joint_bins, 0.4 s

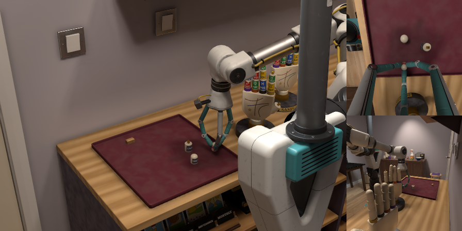R joints 122 54 -123 130 92 -70 105, 501 -201 43, 4 2 -100, 84 -54 2, 12, tips 0 -13 198, 11 6 198, -10 5 198. Torso joints 264. Base. Camera -454 647 873, 71 -51 -49, -58 -81 -1

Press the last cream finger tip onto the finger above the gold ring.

127 126 123 127 124 133 129 14 128 128 128 128 128 128 128 128 128 128 128 128 128
